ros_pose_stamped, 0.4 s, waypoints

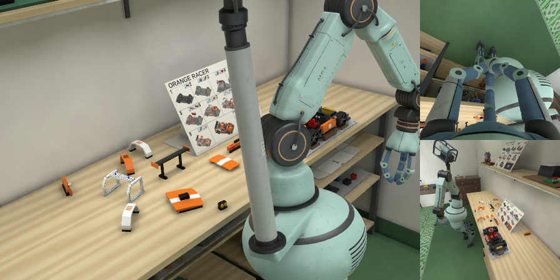R -262 -298 117, 1 25 -97, 0 97 25, 10, tips 0 -13 147, 11 7 146, -12 6 146. Base. Camera -563 1059 928, 52 -72 -45, -83 -56 -5
pose: {position: {x: -0.2618, y: -0.2982, z: 0.1166}, orientation: {x: 0.002, y: 0.992, z: 0.127, w: 0.003}}
gripper: {position: 0.0102}
thumb: {thumb_x: 0.0000, thumb_y: -0.0132, thumb_z: 0.1468}
index: {index_x: 0.0110, index_y: 0.0068, index_z: 0.1465}
middle: {middle_x: -0.0116, middle_y: 0.0061, middle_z: 0.1463}
base: {forward: 0.0000, left: 0.0000, turn_left: 0.000}

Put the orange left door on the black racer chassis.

pose: {position: {x: -0.2620, y: -0.2981, z: 0.1166}, orientation: {x: 0.002, y: 0.992, z: 0.127, w: 0.002}}
gripper: {position: 0.0103}
thumb: {thumb_x: 0.0000, thumb_y: -0.0129, thumb_z: 0.1466}
index: {index_x: 0.0111, index_y: 0.0069, index_z: 0.1465}
middle: {middle_x: -0.0116, middle_y: 0.0063, middle_z: 0.1463}
base: {forward: 0.0380, left: 0.0158, turn_left: -0.134}
